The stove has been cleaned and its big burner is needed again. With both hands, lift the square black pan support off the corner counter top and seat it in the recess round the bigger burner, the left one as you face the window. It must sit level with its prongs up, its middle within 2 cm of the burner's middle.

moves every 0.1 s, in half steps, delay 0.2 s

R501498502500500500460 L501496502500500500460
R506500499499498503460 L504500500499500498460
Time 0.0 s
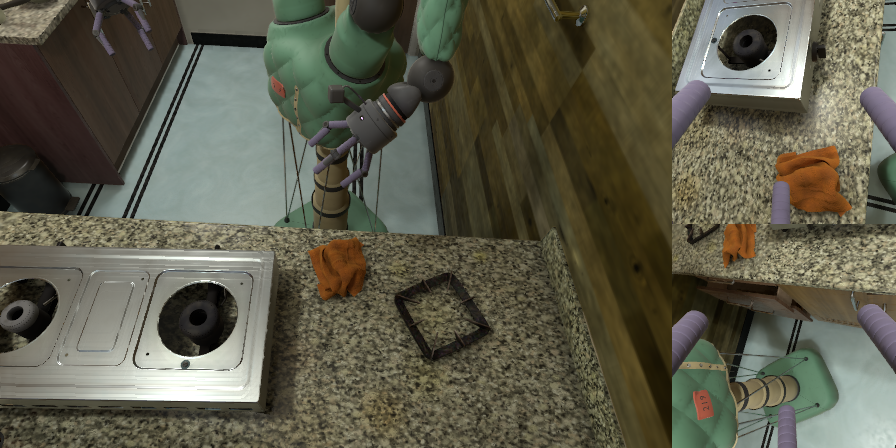C556 R392632458547565440420503441102e415542544 L498639375426561471456489589102e546532446

R513502495498496505460 L510506497501500497460
R531508486497490511500 L523516488503500492500
R551514473493484517460 L537528476504500487460
R572524460491478523460 L552542462503502480460
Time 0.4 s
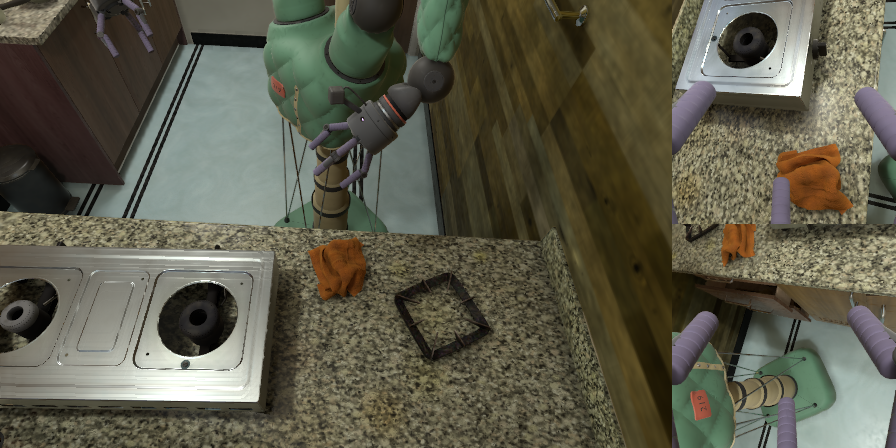C556 R393632457547565440420501439084e415542544 L498640375427562471456489589090e546532445

R587530450490474528460 L564554453504502478460
R599534444489470531460 L573562446506502477479
R605536438487468532500 L579568443506502477500
R607538437487468532500 L580570442506502477500
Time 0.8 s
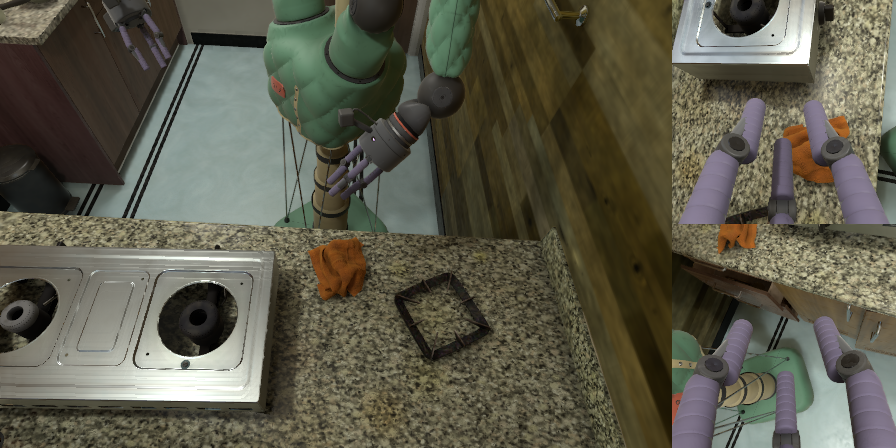C556 R405637450545569443430488430040e418541541 L507648368434570474456492589023e547535439

R610540438487468532500 L580572442504502478500
R610540438488468529500 L580574445504500478500
R610540438488468529500 L578574446503500480500
R610542438489468526500 L576574447501500481500
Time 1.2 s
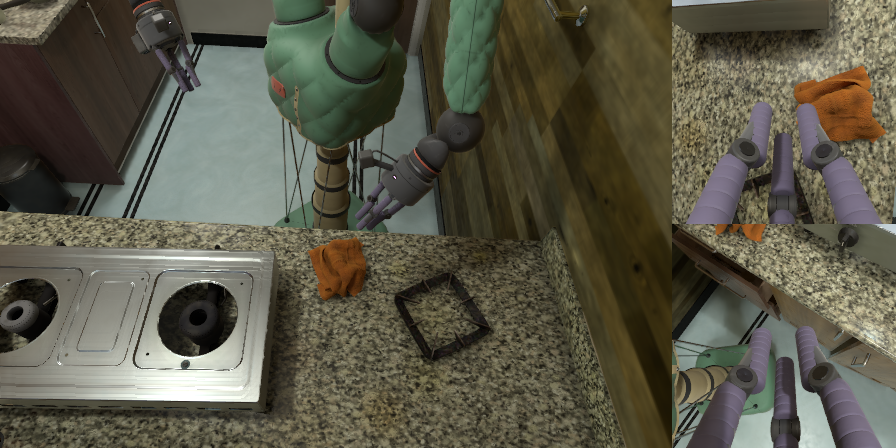C556 R424644438543573447449471419021e423541533 L521660358443579478456494590021e550542426

R610542438489470526500 L574576448502502483500
R612542437489470526500 L573578449503502485500
R612542437488470524500 L569578451502502486500
R611542436488468524500 L565580452502500487500
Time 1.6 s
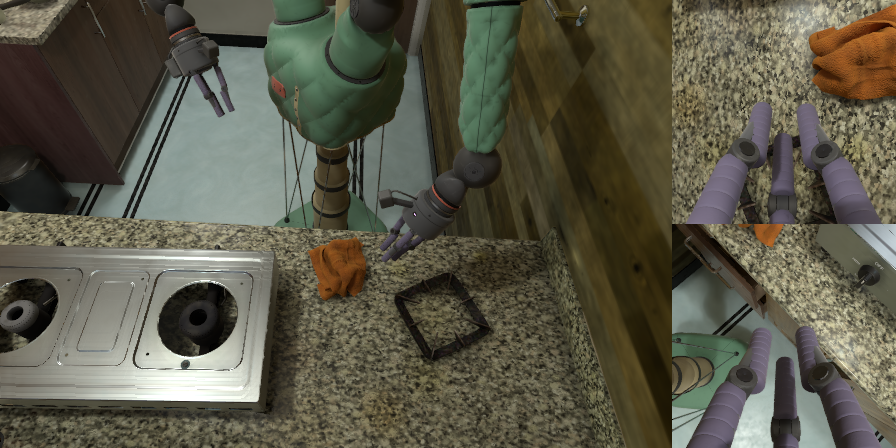C556 R443652427540577450470459414021e428543521 L534674348451585480457497590021e554552415

R609544436489468522500 L561578457501502488500
R609544436489468522500 L557580459502502490500
R609544436491470521500 L555582462500502491500
R607544437491470521500 L548582466
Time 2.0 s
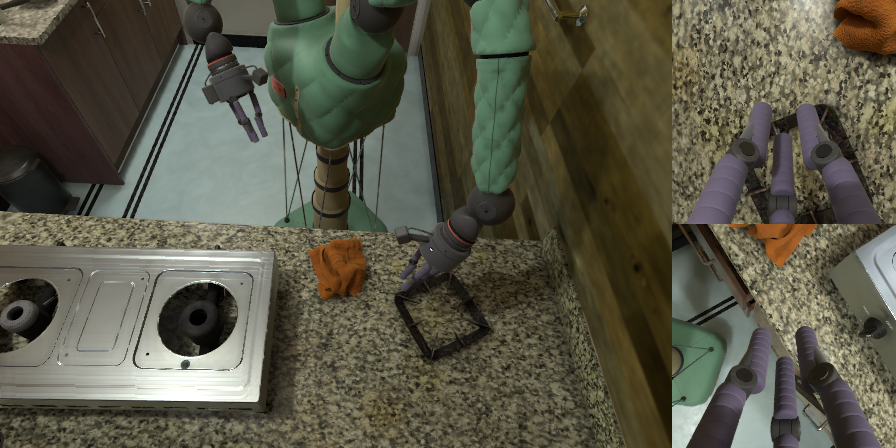C556 R462660416538580453494452413021e436547507 L545688339457589482458498591021e558565405

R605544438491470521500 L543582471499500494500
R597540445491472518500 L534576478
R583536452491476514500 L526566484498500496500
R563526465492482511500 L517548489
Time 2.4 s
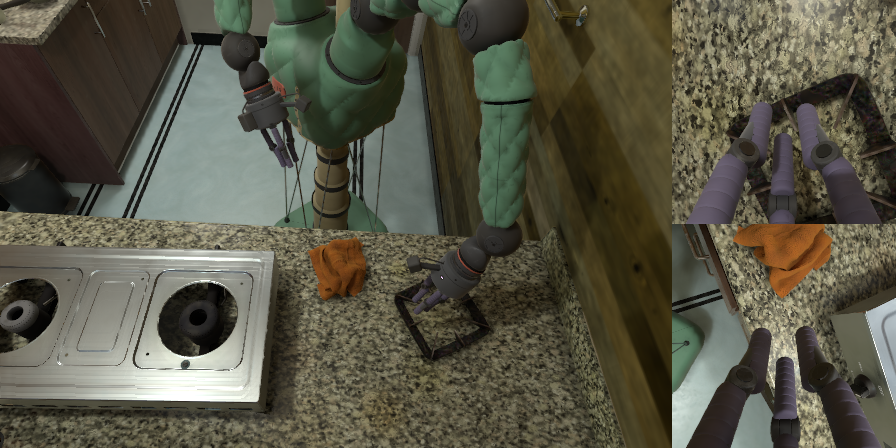C556 R480668404536582456516448416021e447553493 L553703333460590483458499591021e562579398

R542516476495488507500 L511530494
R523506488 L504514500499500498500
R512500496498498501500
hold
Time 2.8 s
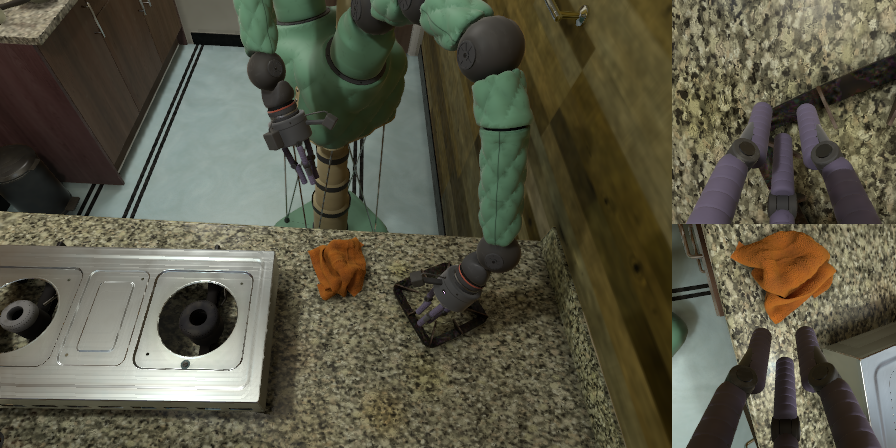C556 R490673398535583457528447420021e456558484 L556712330461590483459500591021e563589395

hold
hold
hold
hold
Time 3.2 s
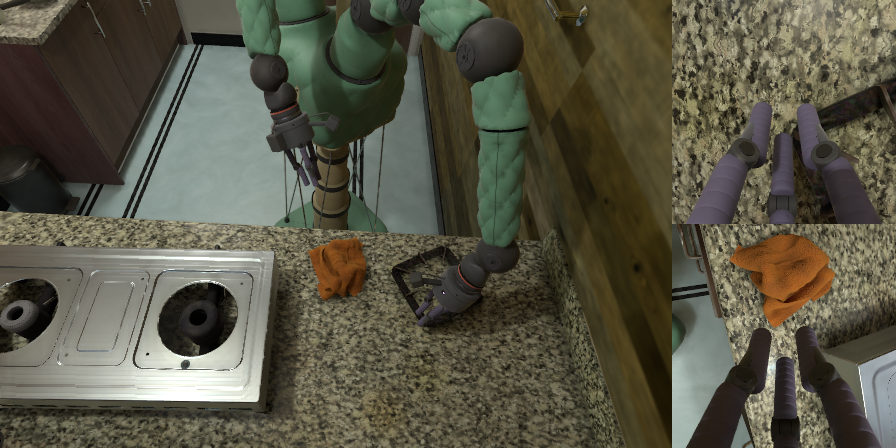C556 R491673398535583457529447420021e457559483 L556713330462591483459500591021e563589395

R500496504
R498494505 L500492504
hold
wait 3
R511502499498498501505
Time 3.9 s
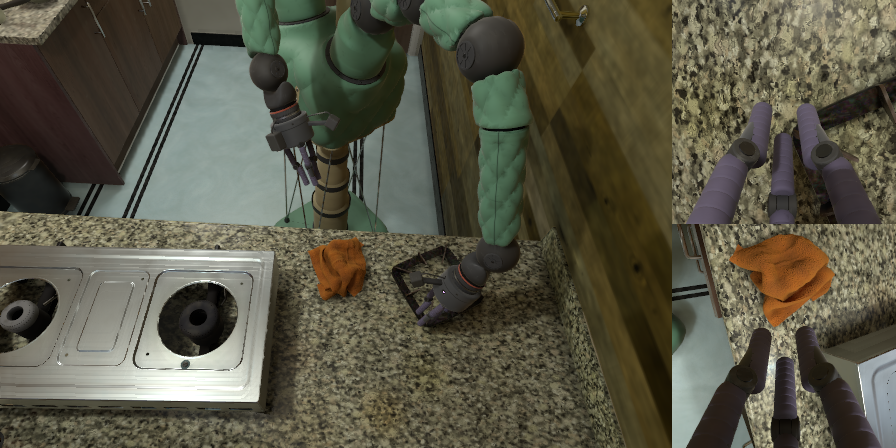C556 R491673398535583457528447420021e457559484 L556712330462591483459500591021e563589395

R523506492495496503500 L503496505
R548516480491492505500 L505496509
R571524468488490506500 L509496513
R595532453484486508500 L517494520502500499500
R609534445483486511500 L526494529501500497500
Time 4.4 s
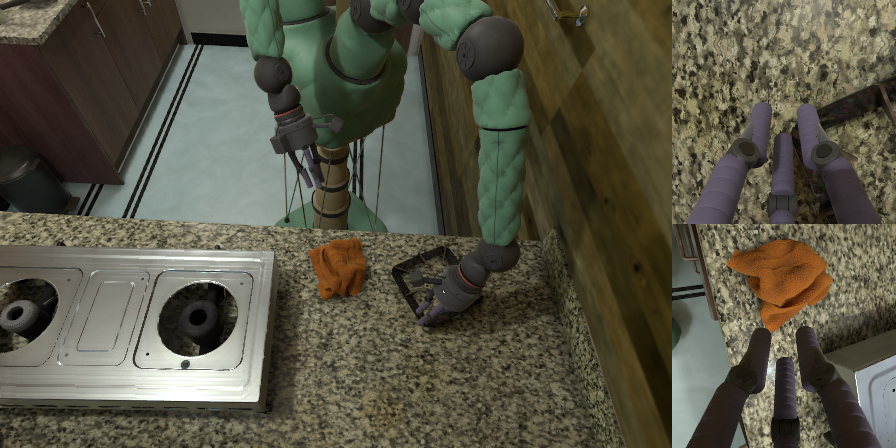C556 R494674396535582456531445422024e459561483 L557712331462591483459500591021e564589395

R618536441481484512500 L534490539
R620536440483484511500 L540486547502500495500
R620540440483486511500 L549480556
R617542439485486510500 L558476564502500495500
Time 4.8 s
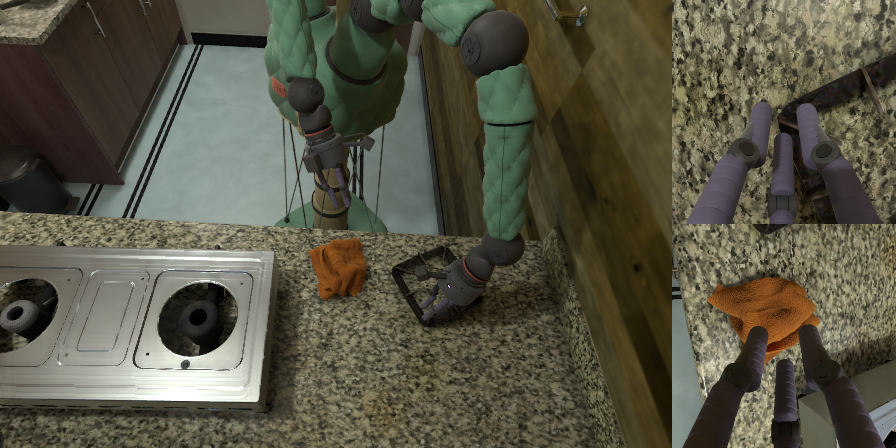C556 R512681387534581452541441430026e472570476 L560712335463591483459500591021e565587397

R616550442485486510500 L567472573503500496500
R613554444487486509500 L574470581504500495500
R602562449487486509500 L577474584504500495500
R590564456489488508500 L575480583
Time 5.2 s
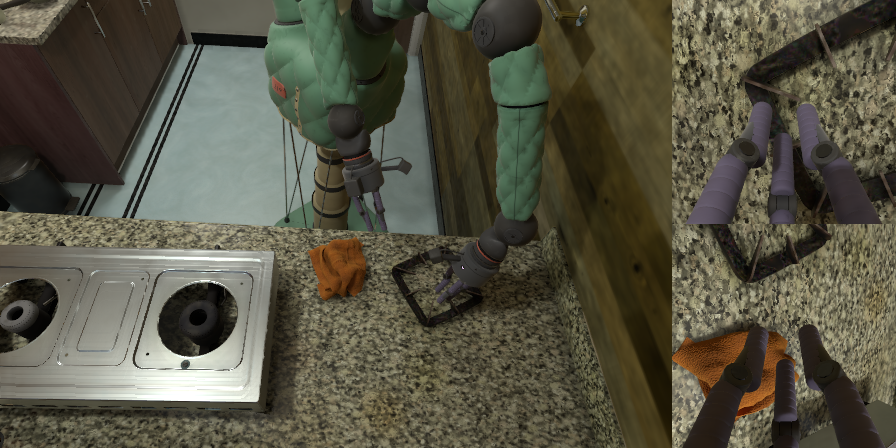C556 R532689376533579448550439439026e487581468 L570709345465592484458501591021e569581402

R498498505500500500500 L499496503500500500500
R468472521
hold
hold
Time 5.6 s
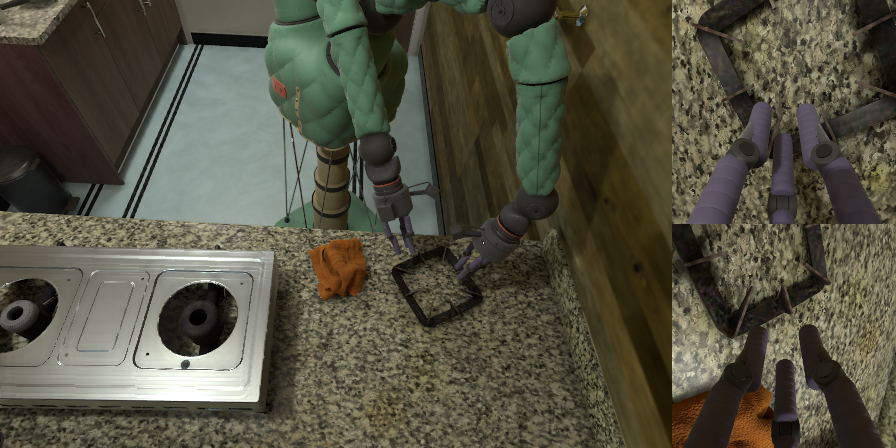C556 R546699369533578446557439446026e498593461 L581706356467593485458500591021e574576408

hold
R503498505500500500495 L506498503
R503500505501498502500 L509498509
R498500505501494502500 L514498518498500501500
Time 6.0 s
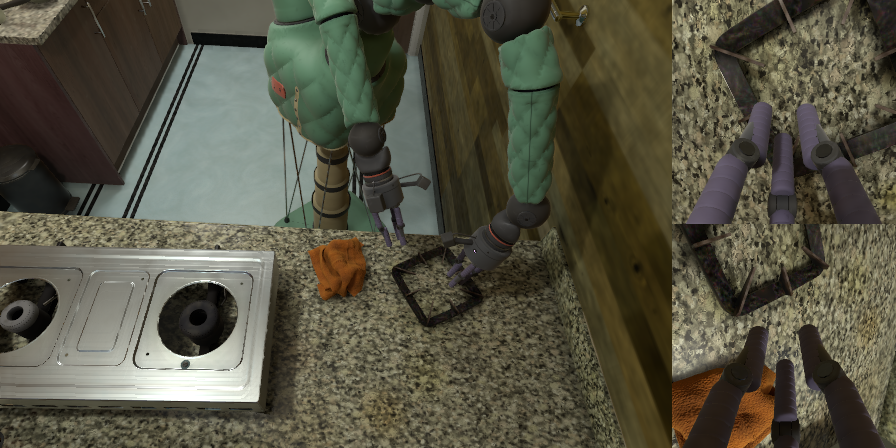C556 R541694371533578447555438443026e494588463 L576706352467593485458500591021e572578405

R497502504500488504500 L526502534497500504500
R499506503502482508500 L542508546
R503510501503478510500 L551518555497500506500
R504516500506474511500 L553528554497500506500
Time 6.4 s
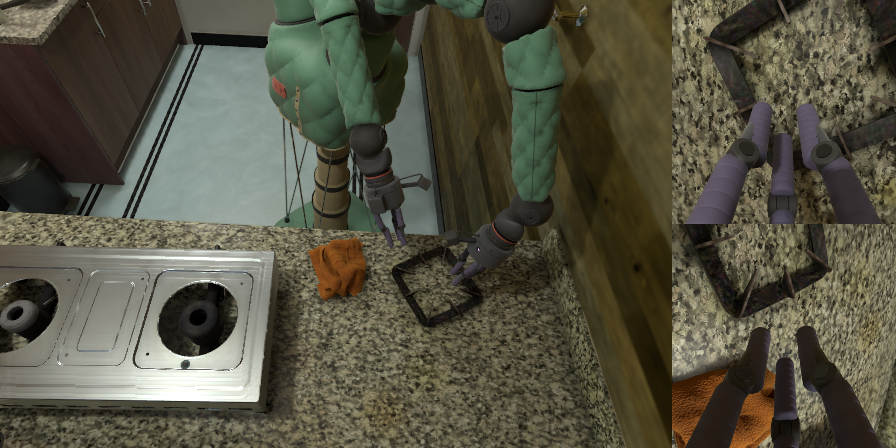C556 R541695371534579448557439445021e494588463 L579707354466593484458500591021e573578406

R504516498505474509500 L546540548497500506500
R502514499502474508500 L534548539498500505500
R502510499501478506500 L520550526
R501508502500484504500 L510542515498500501500
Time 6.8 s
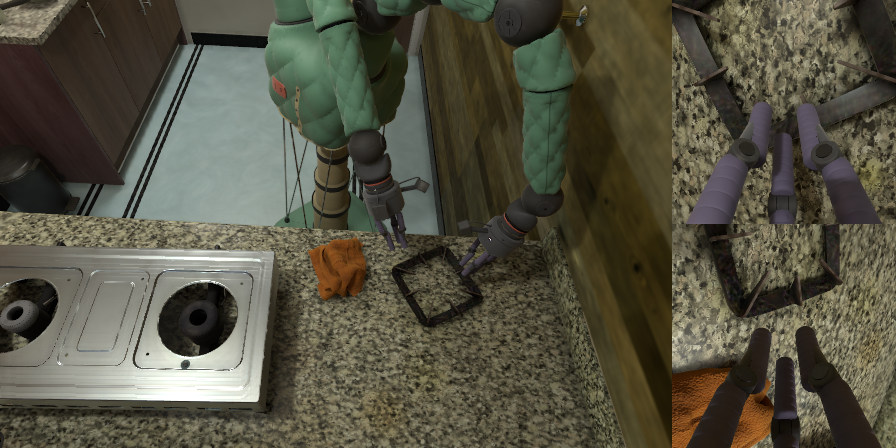C556 R542698370536582455568444452021e494591460 L587712362463591483458500591021e579582410

R501504502500490504500 L506530508
R502502504499494503500 L503520505
hold
L500502504
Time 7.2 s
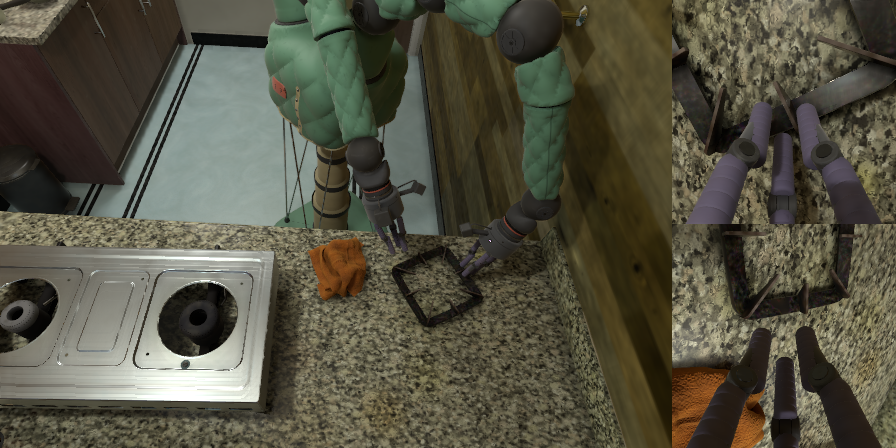C556 R542700369537584460575447459021e493594459 L590720365461590482458500591021e583589410

hold
L499496503500500500479
hold
hold
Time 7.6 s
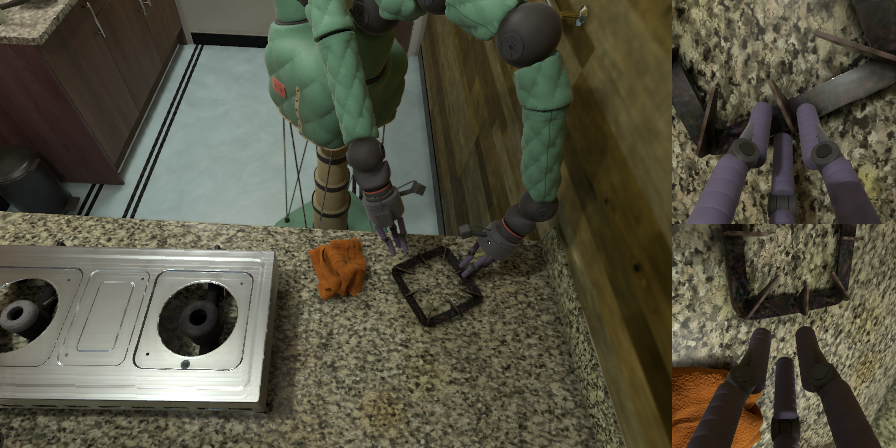C556 R542700369538584460575447461021e494595458 L590721365462590482458500591021e583590409

hold
hold
hold
hold
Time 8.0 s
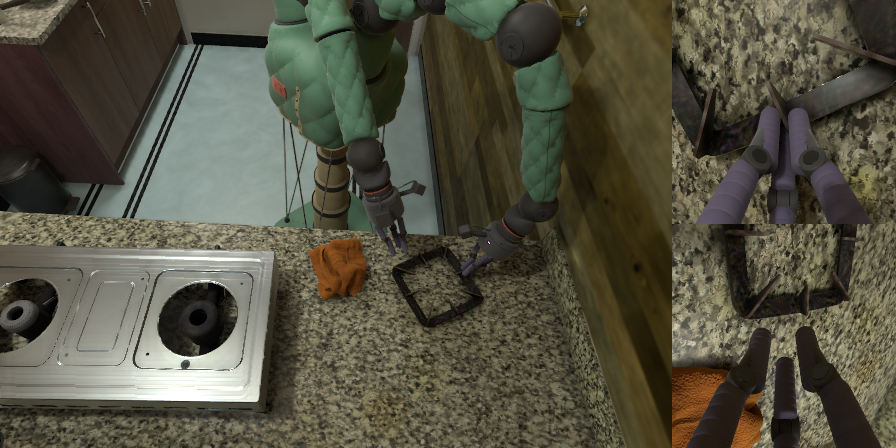C556 R542700369538584460575447461021e494595458 L590721365461591482458500591008e583590409

hold
R499498503501496502500 L498496505500496500500
R499502503501490502500 L492498506500492500500
R500508500500482504500 L483498511500482500500
R502516499499474507500 L473498514500472500500
R504522495498468510500 L463498519501464502500
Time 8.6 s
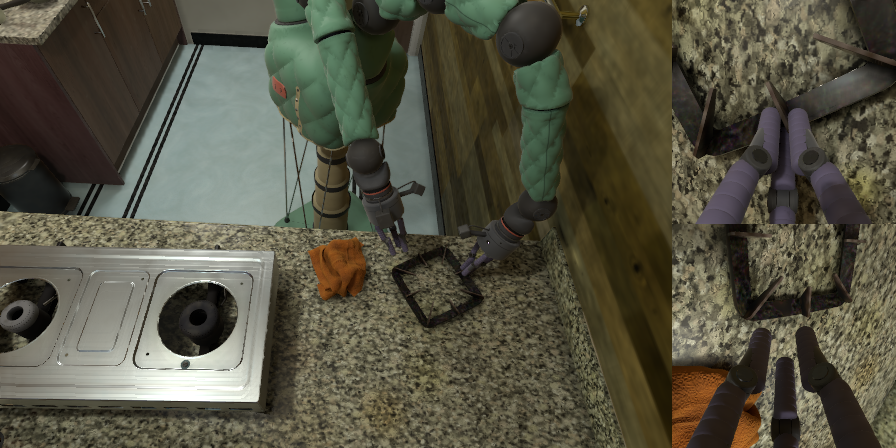C556 R542701369538584462577448463021e493595458 L590721365462591481456501590007e583590410

R506530495497464511500 L457498520499458503500
R505532493494464510500 L452498520499456503500
R504532495494468510500 L451498519499456503500
R503526496493474508500 L455498517501460502500
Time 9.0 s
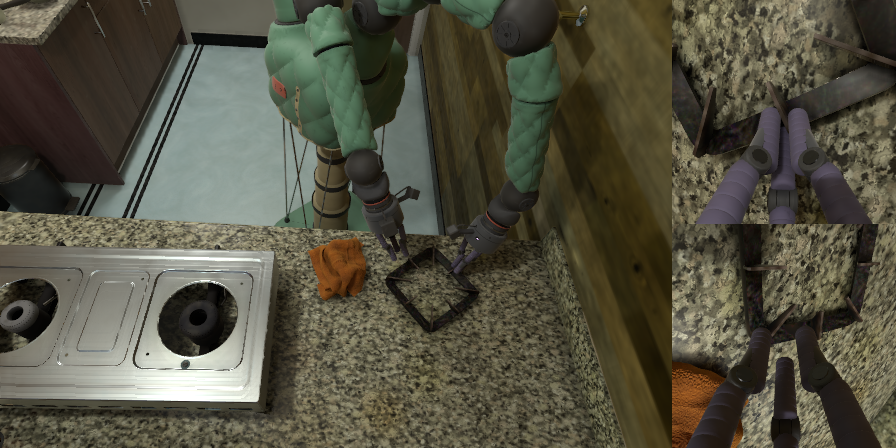C556 R543705368540586468585453479021e493603457 L584722368467591473438501578007e580586411

R502522499492480506500 L460498514501468502500
R500514500493486504500 L472498512500476500500
R502510504496490502500 L480498508500484500500
hold
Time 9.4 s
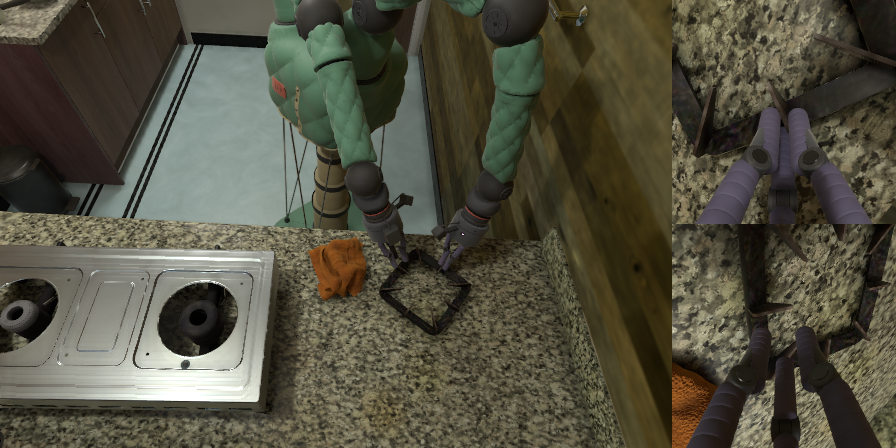C556 R544710366540587471590456494021e494612456 L576722370474591467421500562007e575583413

R500500504
hold
hold
hold
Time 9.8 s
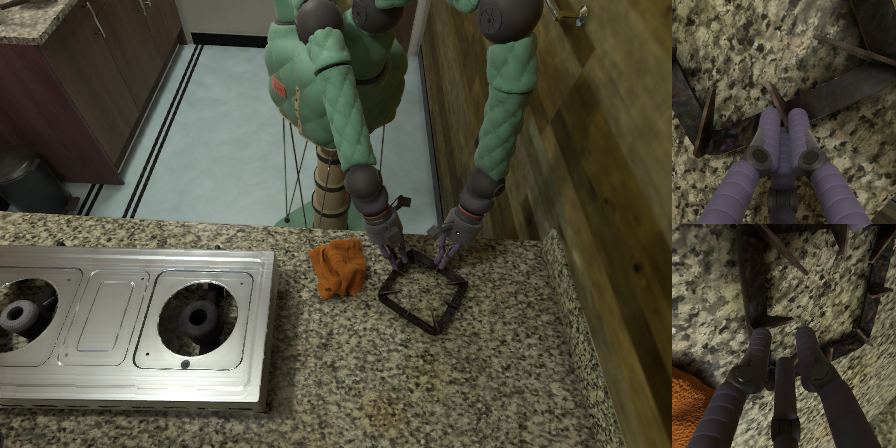C556 R544712366541587472590457498021e494614456 L574722370476591465418501558007e573583414

hold
hold
hold
R501494506
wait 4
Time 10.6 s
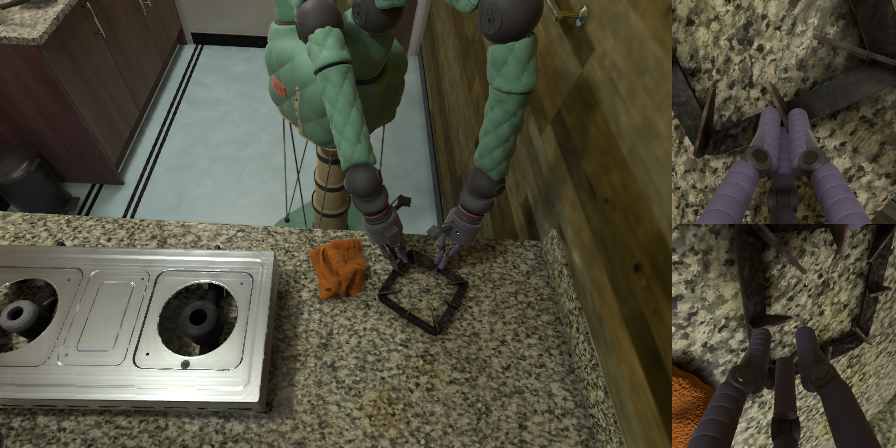C556 R544711366541587472590457497021e494614456 L574722370476591465418501558007e573583413

R500508504
R502518504498502501500
R502532504
R503534501
R500536504
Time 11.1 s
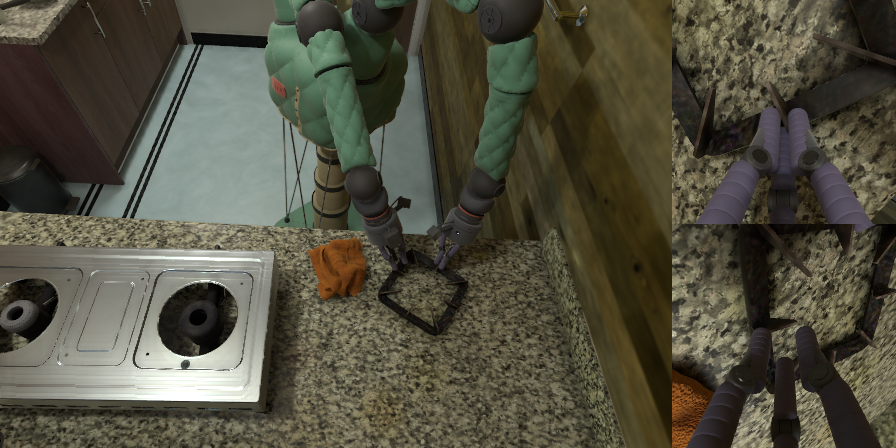C556 R544714367541587471590457497021e494615456 L574722370476591465418501558007e573583413

R499530503
R500522504
R500514504
R500506504
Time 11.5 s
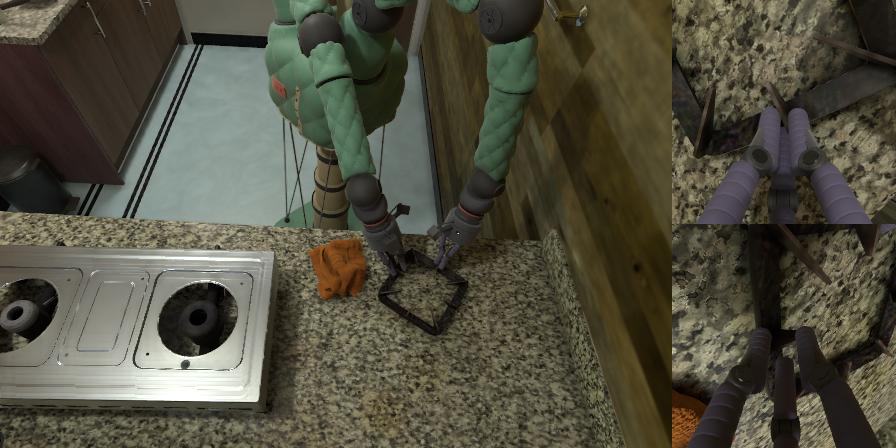C556 R544720366540587471590457497021e495622456 L574722370476591465418500558007e573582413

hold
hold
R500498504500500500479
hold
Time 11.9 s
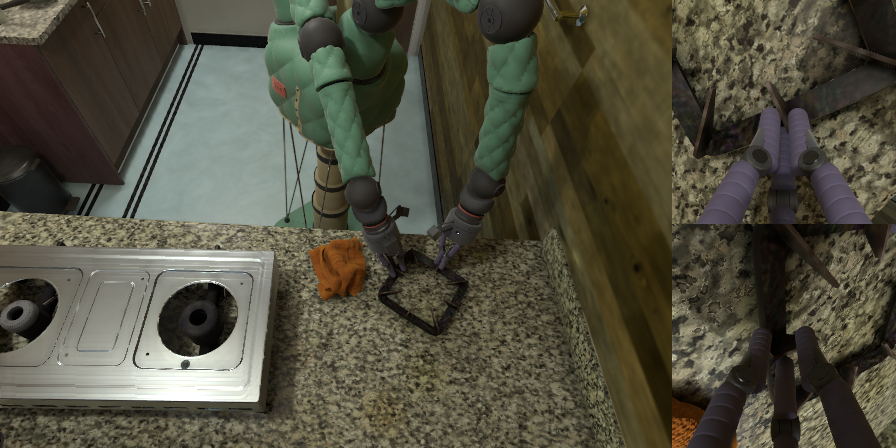C556 R544721366541587471590457497021e495625457 L574722370476591465418501558007e573583413

hold
hold
R500498504
hold
hold
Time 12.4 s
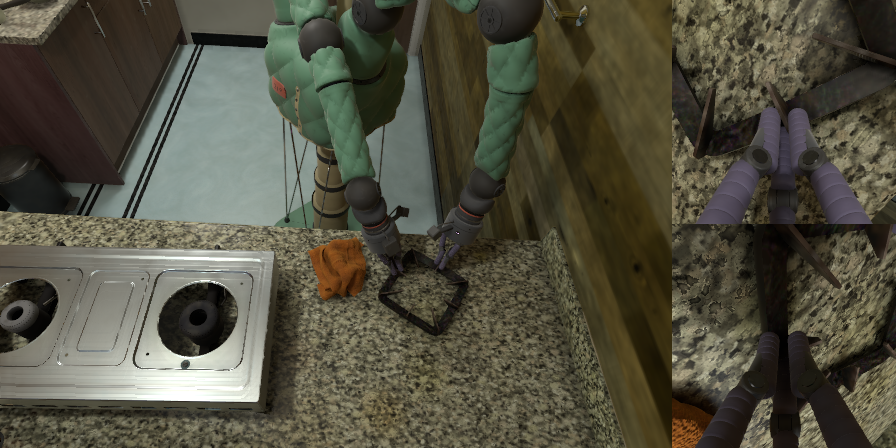C556 R544722366541587471590457497009e495625457 L574722370476591465418501558007e573583413

hold
R500488504 L500488504
R500478504 L500478504
R500462504 L499462503
R500452504 L499452503
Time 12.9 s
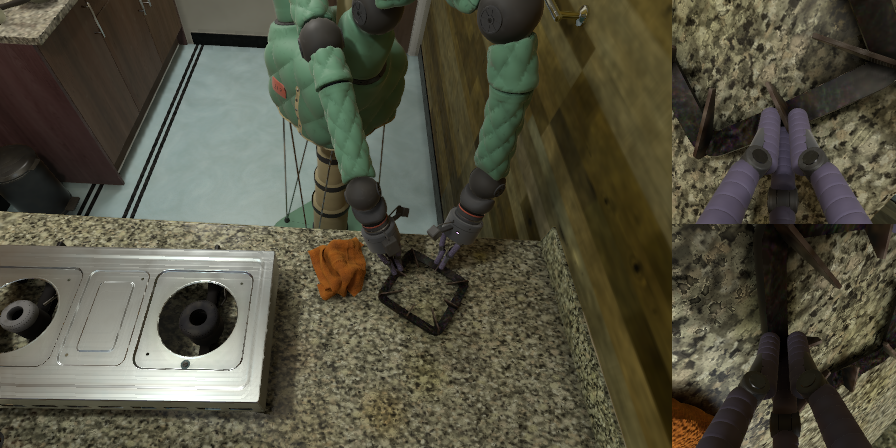C556 R544722366541587471590457497008e495625457 L574721371476591466418500558007e573582414

R498454505 L499454503
R498462505 L499464503
R500476504 L501476502
hold
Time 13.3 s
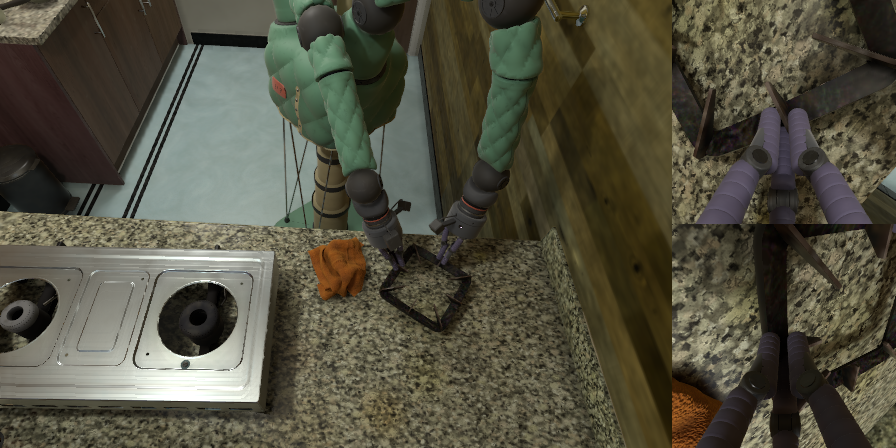C556 R544715366540587471590457497008e495618456 L574715371476591466418500558007e572577415

hold
R500494504497500499500 L499494503498500501500
hold
hold
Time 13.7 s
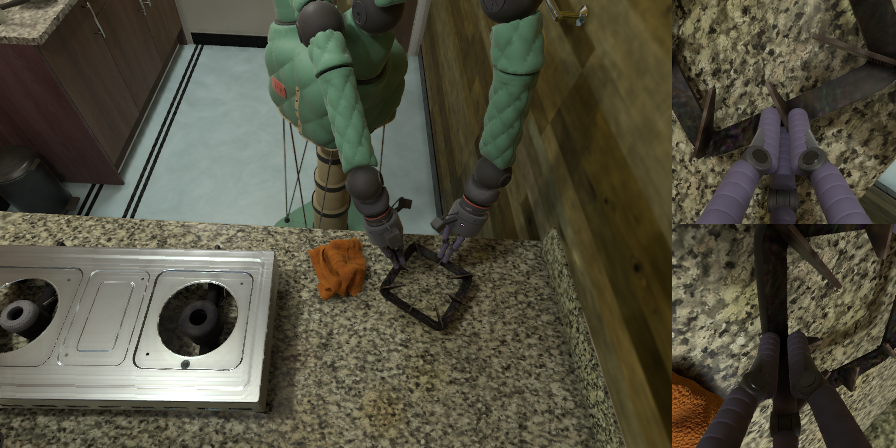C556 R544713366540587471590457497008e495615456 L575713370476591466418500558007e572575415

hold
R497484504 L496486502
R492470502500502500500 L491472500498502501500
R478444500499506498500 L479444495498506501500
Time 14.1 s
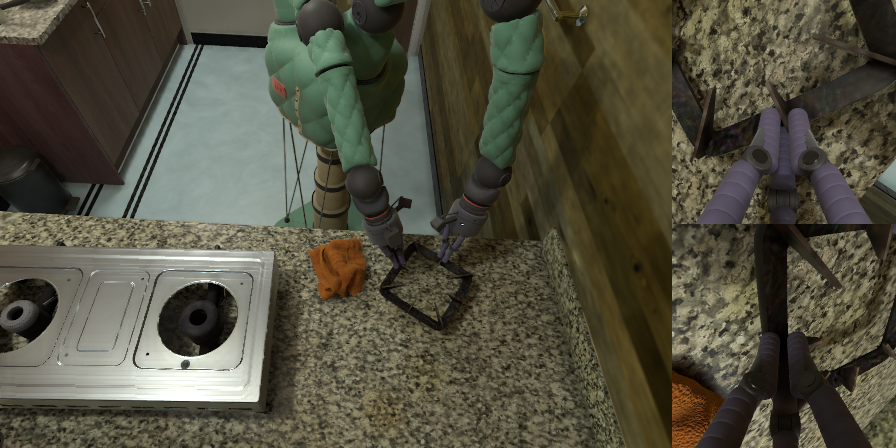C556 R544713366540587471590457497008e495615456 L574713370476591465419501558007e572574416

R462422500499510498500 L462422488498510501500
R437406497499516498500 L440406480498514501500
R419400495500520500500 L421402474501520502500
R401406493500524500500 L404408467501524502500
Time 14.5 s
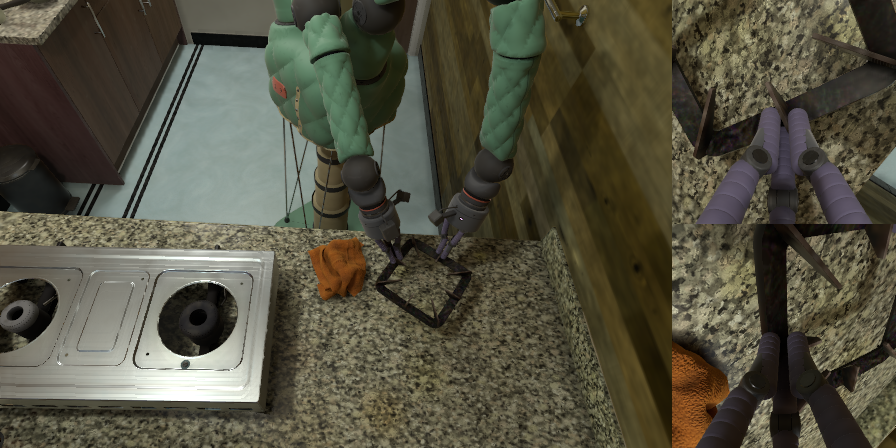C556 R540704366539586469590457493008e492607456 L570704369475590466421501561007e569568417

R393416490500526500500 L392416462501526502500
R387428487500528500500 L385428456498528501500
R384436486500528500500 L381438454498528501500
R382446485500530500500 L377448454499530503500
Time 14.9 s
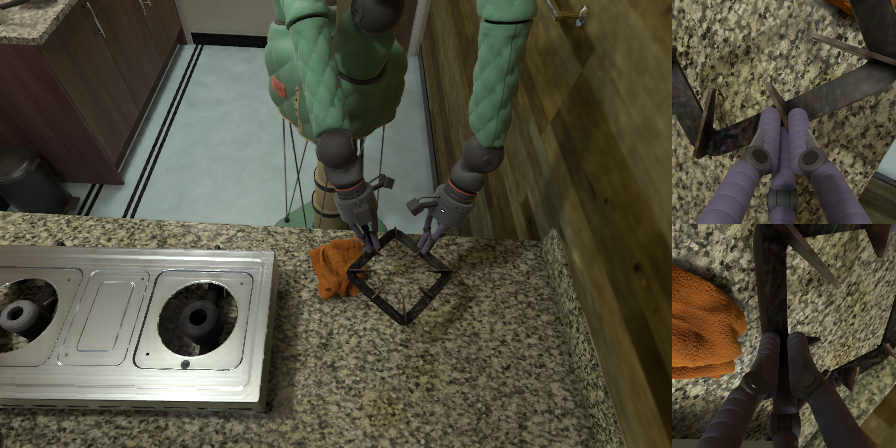C556 R523689364535587464588457481008e483590457 L554689362470591470430501571007e561555418

R382454485498530501500 L376454452499530503500
R381462483497530499500 L373462451499530503500
R380466481497530499500 L372466449498530501500
R380472481500530500500 L370472450500530500500
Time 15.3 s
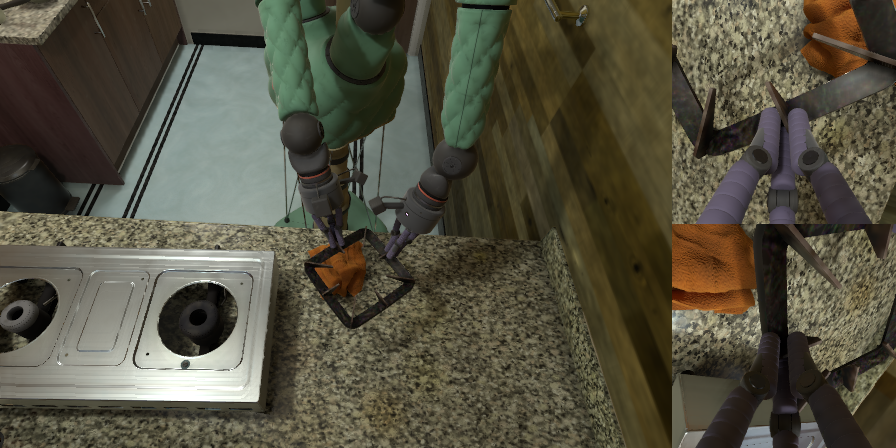C556 R503681361527587459583457465008e473581459 L533680354465591476444500583007e553550416

R382476480500530500500 L370476450499530503500
R383482480498530501500 L370482450499530503500
R383486480498530501500 L370486450499530503500
R385490479498530501500 L370492450499530503500
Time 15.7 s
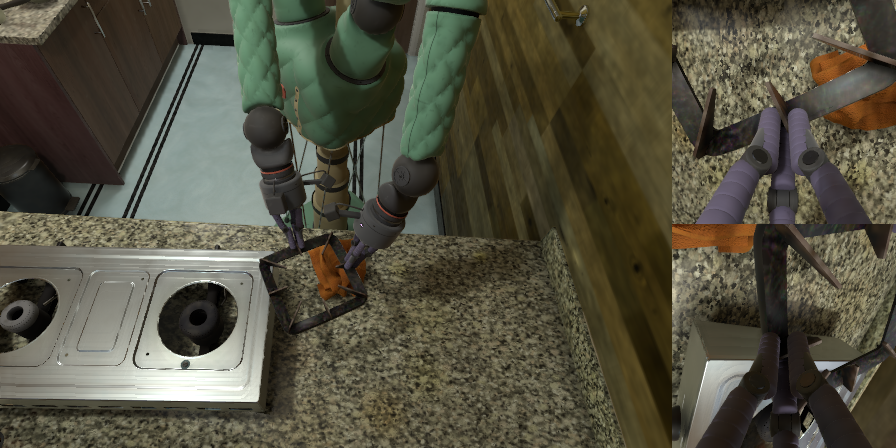C556 R482677357520587455576457451008e463579460 L510676345462591483460500591007e545551410

R387494478498530501500 L370496450498530501500
R387502478498530501500 L370502450498528501500
R389506477497528499500 L370506450498528501500
R391512478498528501500 L374512453499528503500
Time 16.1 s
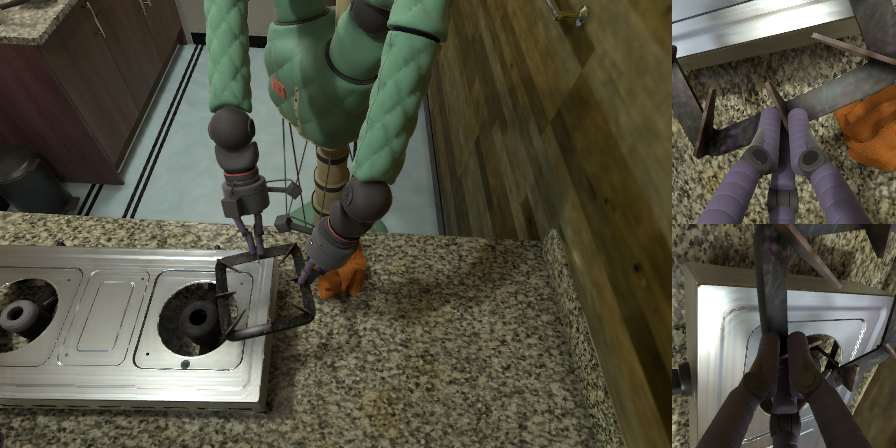C556 R462676352511587452566457438008e455581461 L488676336459591490477500597007e535557402

R399518478498526501500 L379518455499526503500
R411524481498524501500 L395524462498522501500
R429524485498518501500 L415526470498518501500
R451522492498512501500 L441522481498512501500
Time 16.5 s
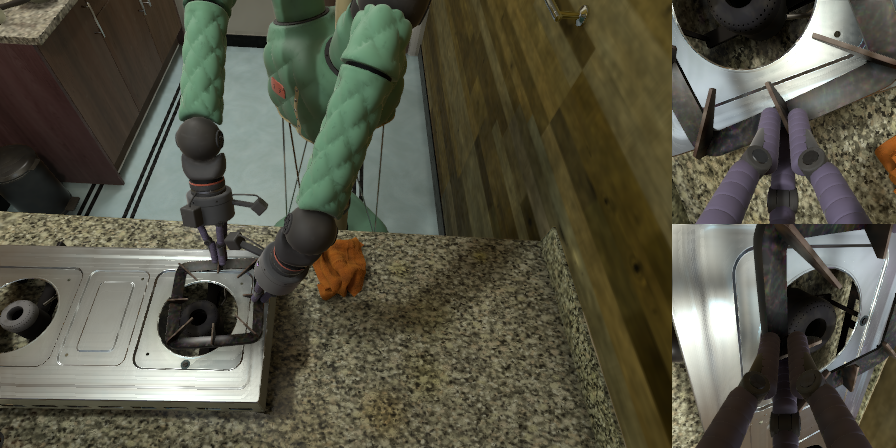C556 R444679348503587451555457428008e449589459 L466679327458591497493500600007e523568393

R470514495498508501500 L463514490499508503500
R487506500 L482506496
hold
hold
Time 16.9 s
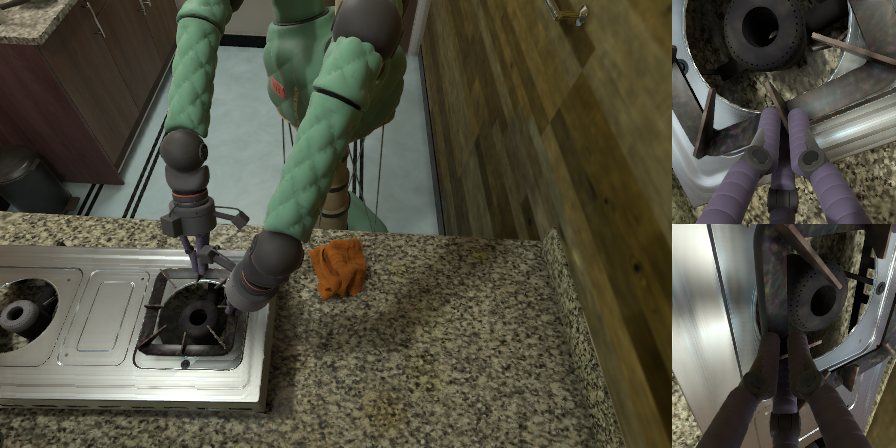C556 R435684345499587450549457424008e446597458 L456683323458591500501500600007e514578389

hold
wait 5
R501504506 L501502506
R502512508498498501500 L500512509500498500500
R500522509 L501520511500496500500
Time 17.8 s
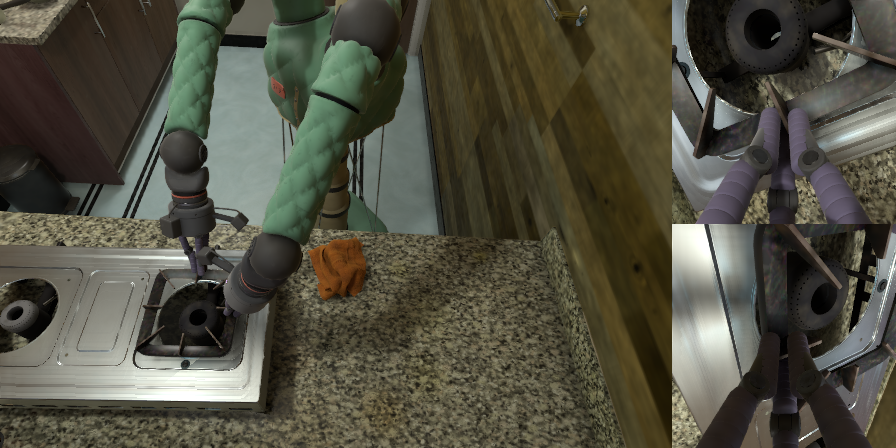C556 R435684345499587450549457424008e446598457 L455684323457590500501500600007e514579389

R500524509498496501500 L501524511
R499522507 L500522509
R501518506 L499516507501498502500
R500512504 L500510504
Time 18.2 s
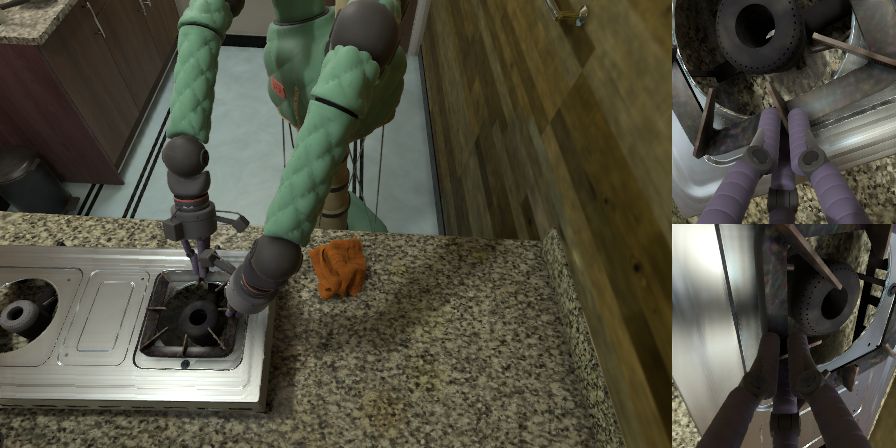C556 R434688346500587450550457425008e445600457 L455688324458591500500500600007e513580388

R500506504 L500504504
L500500504
hold
L500496504
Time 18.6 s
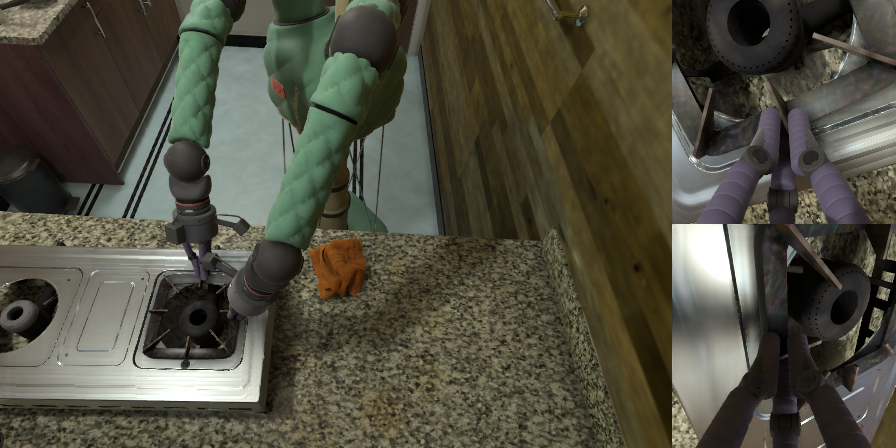C556 R434691346500586450550457425008e445602457 L455691324458591500499500600007e513582388

R503498505
hold
hold
R502498504500500500512 L500498504500500500512
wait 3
